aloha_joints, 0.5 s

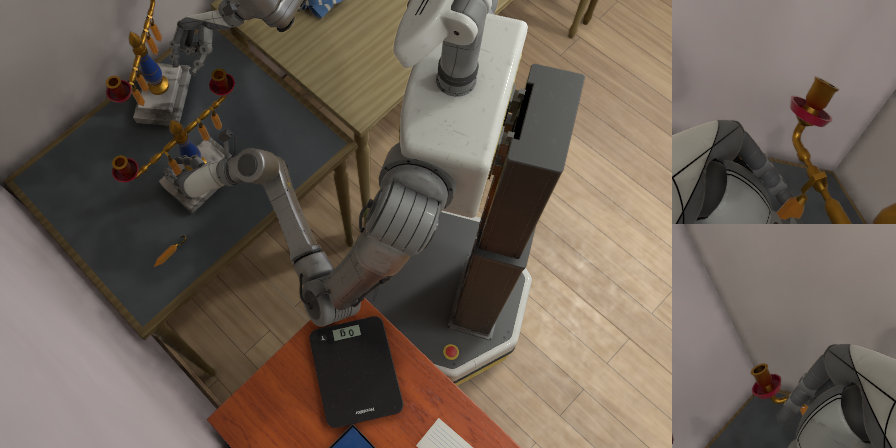R joints 60 60 -78 114 11 -32 140, 678 -75 331, 15 79 -59, 98 -19 0, 16, tips 15 28 134, 16 74 136, 7 47 80, -11 44 71. L joints 17 16 -43 101 -39 -71 142, 665 116 195, 79 -38 -47, -43 -90 0, 4, tips 16 -36 134, 17 -64 135, 7 -49 68, -11 -47 60. Torso joints 816. Base. Camera -29 705 1702, 17 -34 -92, -95 -31 -7
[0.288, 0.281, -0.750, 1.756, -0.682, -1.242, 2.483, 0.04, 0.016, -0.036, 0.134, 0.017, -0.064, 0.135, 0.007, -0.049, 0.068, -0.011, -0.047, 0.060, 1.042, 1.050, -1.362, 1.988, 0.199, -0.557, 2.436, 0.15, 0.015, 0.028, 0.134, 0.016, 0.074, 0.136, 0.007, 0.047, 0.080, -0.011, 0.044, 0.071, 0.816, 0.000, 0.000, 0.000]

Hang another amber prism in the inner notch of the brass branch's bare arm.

[0.319, 0.238, -0.743, 1.678, -0.706, -1.249, 2.511, 0.00, 0.017, -0.049, 0.130, 0.019, -0.052, 0.131, 0.007, -0.049, 0.068, -0.011, -0.047, 0.060, 1.043, 1.049, -1.363, 1.988, 0.199, -0.558, 2.436, 0.15, 0.015, 0.028, 0.134, 0.016, 0.074, 0.136, 0.007, 0.047, 0.080, -0.011, 0.044, 0.071, 0.816, 0.000, 0.000, 0.000]
